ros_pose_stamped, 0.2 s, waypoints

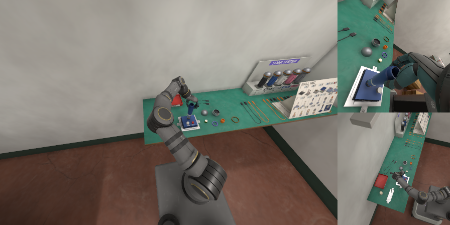R 513 -113 965, 0 -1 -100, -43 -90 1, 33, tips 10 15 104, 21 61 106, 5 61 105. Base. Camera 15 145 1558, 62 -12 -78, -18 -98 0
pose: {position: {x: 0.5131, y: -0.1134, z: 0.9655}, orientation: {x: 0.976, y: -0.218, z: 0.001, w: 0.004}}
gripper: {position: 0.0335}
thumb: {thumb_x: 0.0101, thumb_y: 0.0147, thumb_z: 0.1044}
index: {index_x: 0.0213, index_y: 0.0606, index_z: 0.1056}
middle: {middle_x: 0.0046, middle_y: 0.0609, middle_z: 0.1053}
base: {forward: 0.0000, left: 0.0000, turn_left: 0.000}

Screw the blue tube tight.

pose: {position: {x: 0.5128, y: -0.1141, z: 0.9654}, orientation: {x: 0.955, y: -0.297, z: 0.001, w: 0.003}}
gripper: {position: 0.0191}
thumb: {thumb_x: 0.0186, thumb_y: 0.0337, thumb_z: 0.1005}
index: {index_x: 0.0191, index_y: 0.0512, index_z: 0.1035}
middle: {middle_x: 0.0048, middle_y: 0.0523, middle_z: 0.1028}
base: {forward: 0.0000, left: -0.0001, turn_left: 0.000}
